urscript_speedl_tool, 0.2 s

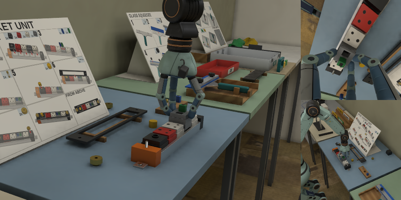R 75 278 934, -1 100 -1, -90 -1 44, 32, tips 0 -46 146, 11 7 146, -11 7 147. Base. Camera 1145, 2 26 96, 100 -6 0

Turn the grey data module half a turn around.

speedl(in_tool([0.000, 0.000, 0.011, 0.00, 0.00, 0.00]), a=5)
rq_move(224)
set_thumb([0.000, 0.000, 0.000])
set_index([0.000, 0.000, 0.000])
set_middle([0.000, 0.000, 0.000])
set_base([0.000, 0.000, 0.00])
